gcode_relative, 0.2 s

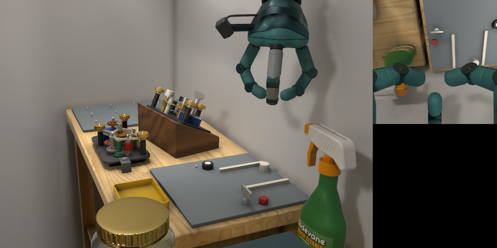R 605 -48 196, -1 0 -100, 25 97 0, 27, tips 0 -22 137, 19 11 137, -19 11 137. Base. Camera 458 -701 379, 1 95 -32, 100 -1 1

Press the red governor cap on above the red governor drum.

G91 G1 X-0.1 Y0.0 Z-23.9 A0.0 B0.0 C0.0 S27.2
